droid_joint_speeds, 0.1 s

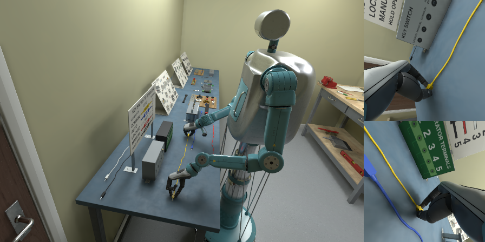R joints 0 11 -40 89 -40 -69 47, 369 -184 16, 5 -42 -91, 100 -5 7, 1, tips 14 34 124, 16 55 126, 6 44 74. L joints -8 19 -10 91 -21 -44 19, 391 358 16, 8 42 -90, -100 4 -7, 1, tips 14 -35 124, 16 -57 126, 6 -44 74. Torso joints 521. Base. Camera 332 1012 770, 7 -88 -48, -99 -12 8

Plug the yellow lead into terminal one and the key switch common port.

[0.10, 0.26, -0.26, 0.46, 0.28, -0.35, -0.13, 1.00, 0.000, 0.000, 0.000, 0.000, 0.000, 0.000, 0.000, 0.000, 0.000, -0.08, 0.18, -0.05, 0.47, 0.28, -0.30, -0.20, 1.00, 0.000, 0.000, 0.000, 0.001, -0.010, 0.002, 0.000, 0.000, 0.000, -0.001, 0.000, 0.000, 0.00]
